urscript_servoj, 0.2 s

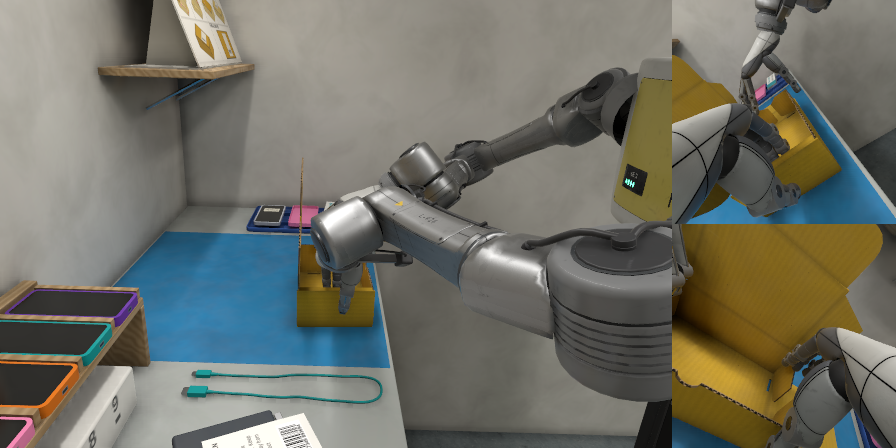R joints 33 53 -53 127 12 -80 73, 603 -214 920, 18 -1 -98, 98 -2 18, 101, tips 9 -7 134, 25 108 136, 7 111 134, -11 110 131. L joints 63 44 -69 102 95 -40 -28, 610 -2 913, 1 -21 -98, -6 98 -21, 26, tips 15 -30 134, 25 -72 136, 6 -73 137, -11 -73 132. Torso joints 744. Base. Camera 632 732 1316, -1 -94 -34, -100 0 3
servoj([0.5802, 0.9188, -0.9283, 2.2105, 0.2117, -1.3926, 1.2828]) # right
rq_move(7) # right
set_thumb([0.009, -0.007, 0.134]) # right
set_index([0.025, 0.108, 0.136]) # right
set_middle([0.007, 0.111, 0.134]) # right
set_ring([-0.011, 0.110, 0.131]) # right
servoj([1.1063, 0.7717, -1.2064, 1.7843, 1.6624, -0.6985, -0.4908]) # left
rq_move(191) # left
set_thumb([0.015, -0.030, 0.134]) # left
set_index([0.025, -0.072, 0.136]) # left
set_middle([0.006, -0.073, 0.137]) # left
set_ring([-0.011, -0.073, 0.132]) # left
set_torso([0.744])
set_base([0.000, 0.000, 0.0000])

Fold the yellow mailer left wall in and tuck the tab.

servoj([0.5844, 0.9172, -0.9284, 2.1988, 0.2416, -1.3895, 1.2765]) # right
set_thumb([0.009, -0.008, 0.133]) # right
set_index([0.025, 0.110, 0.136]) # right
set_middle([0.007, 0.110, 0.136]) # right
servoj([1.1054, 0.7717, -1.2088, 1.7803, 1.6627, -0.7017, -0.4920]) # left
rq_move(198) # left
set_index([0.025, -0.067, 0.135]) # left
set_middle([0.007, -0.071, 0.136]) # left
set_ring([-0.012, -0.070, 0.131]) # left
set_base([0.000, 0.000, -0.0002])
